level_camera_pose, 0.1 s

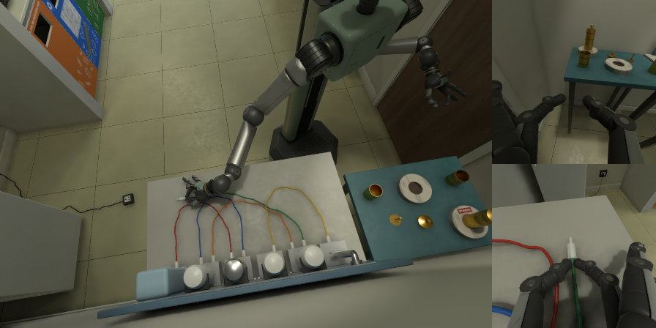R -336 1123 318, -78 62 -5, -8 -2 100, 1, tips 0 -12 144, 23 89 140, 0 6 146, -23 104 127. L 881 1008 727, 21 34 -92, -98 1 -22, 26, tips 0 23 145, 23 -102 129, 0 -21 147, -23 -100 132. Base. Camera 1138, -5 92 40, 100 5 0
R416781330422562495492498600001t500500500i500500500m500500500r500500500 L720752432521534408402501478026t500500500i500500500m500500500r500500500 B500500500

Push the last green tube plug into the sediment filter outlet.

R416782331423563496493498600000t500521489i500501499m500469480r500495505 L720752431521534408402502478026r500497497
